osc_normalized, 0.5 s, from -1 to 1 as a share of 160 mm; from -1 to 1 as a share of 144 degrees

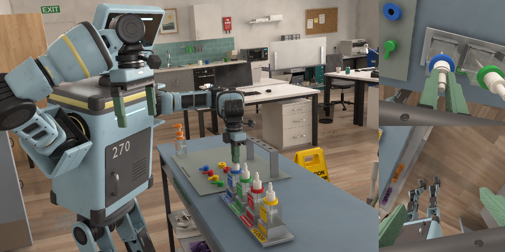R 361 -269 1335, 0 0 -100, 0 -100 0, 110. L 390 269 1027, -1 -1 -100, 71 -71 0, 11. Base. Camera 886 -922 1515, -49 84 -25, 87 48 -9

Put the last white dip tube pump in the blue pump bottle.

[0.000, 0.000, 0.000, 0.000, 0.000, 0.000, -1.00, 0.001, -0.001, -0.014, 0.000, 0.000, 0.000, 0.99, 0.000, 0.000, 0.000]
